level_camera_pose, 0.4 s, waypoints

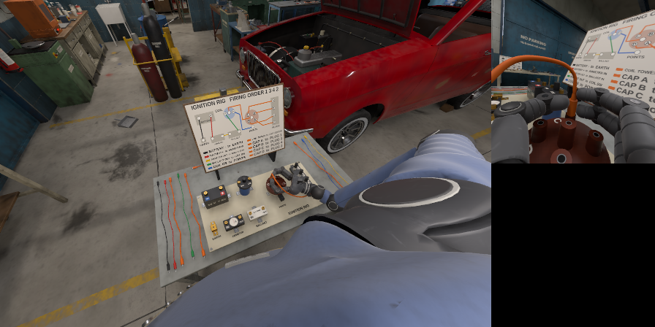R 132 754 490, -95 -11 29, 30 -11 95, 10, tips 0 -17 157, 15 14 159, -15 16 159. Base. Camera 1725, 0 79 61, 100 0 0
R533688372405489529530489595010t500500500i500500500m500500500 B500500500

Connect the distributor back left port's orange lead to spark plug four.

R533689372405489529530490595026t500493502i500510502m500508502
